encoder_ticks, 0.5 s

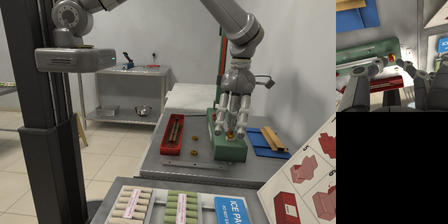R joints -13 55 -36 91 22 55 54, 645 -142 123, -1 -5 -100, -26 -96 5, 20, tips 0 -23 176, 30 125 157, 0 21 178, -30 117 163. Torso joints 945. Base. Camera 499 -794 366, -9 94 -32, 99 11 3
1901,2670,1635,3080,2298,2675,2657,20,0,-23,176,30,125,157,0,21,178,-30,117,163,945,0,0,2048

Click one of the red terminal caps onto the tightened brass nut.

1906,2685,1643,3078,2310,2659,2657,20,0,-23,176,30,125,157,0,21,178,-30,122,160,945,0,0,2048
